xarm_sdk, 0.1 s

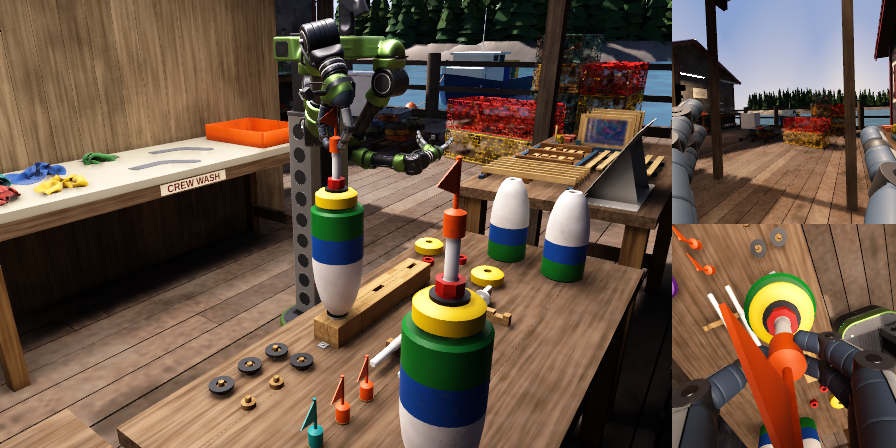R 546 -702 504, -4 0 -100, -96 27 4, 17, tips 0 -18 144, 12 16 145, -12 16 146. L 177 442 311, -39 84 38, 88 46 -12, 126, tips 0 75 145, 12 -74 147, -12 -74 147. Base. Camera 1281 -1600 726, -60 73 -34, 77 63 -1
right.set_servo_cartesian([545.7, -702.2, 504.3, 177.8, -0.7, -105.5])
right.set_gripper_position(117)
right.move_thumb(0.0, -18.2, 144.0)
right.move_index(11.5, 16.0, 145.1)
right.move_middle(-11.5, 16.5, 145.5)
left.set_servo_cartesian([176.7, 441.7, 310.7, -17.6, -66.5, -45.9])
left.set_gripper_position(850)
left.move_thumb(0.0, 75.1, 145.4)
left.move_index(11.5, -74.1, 146.5)
left.move_middle(-11.5, -74.1, 146.5)
base.move(0.0, 0.0, 0.0)

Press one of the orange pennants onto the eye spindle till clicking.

right.set_servo_cartesian([546.2, -703.6, 501.6, 177.2, -0.3, -105.6])
right.set_gripper_position(19)
right.move_thumb(0.0, 11.5, 128.7)
right.move_index(11.5, -6.3, 136.1)
right.move_middle(-11.5, -7.7, 135.6)
left.set_servo_cartesian([177.8, 440.3, 311.6, -17.6, -66.4, -45.9])
